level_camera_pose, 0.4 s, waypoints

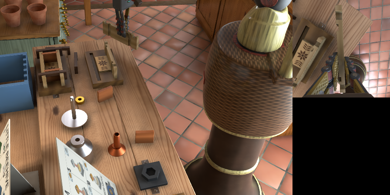R -61 809 1348, 0 100 0, 63 0 78, 13. Base. Camera 941, 3 66 75, 100 -5 0
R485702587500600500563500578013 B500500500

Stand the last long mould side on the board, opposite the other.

R480694583500600500520500598000
